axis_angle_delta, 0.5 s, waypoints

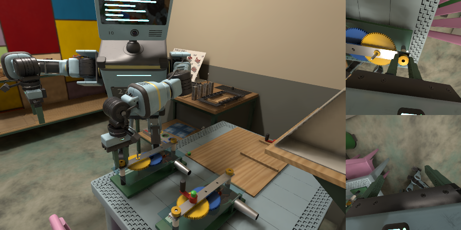R 393 -389 932, 1 0 -100, -81 -58 -1, 110. L 608 -23 838, -1 0 -100, 57 -82 0, 25. Base. Camera 1263 96 1308, -91 9 -40, 9 100 2

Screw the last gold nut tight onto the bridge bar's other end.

right position: 0.1 0.0 0.0; rotation: 0.29 0.89 0.34 0.4
left position: 0.0 0.0 -0.3; rotation: -0.01 -0.01 -1.00 65.6; gripper: 1.6
base: 0.0 0.0 0.0
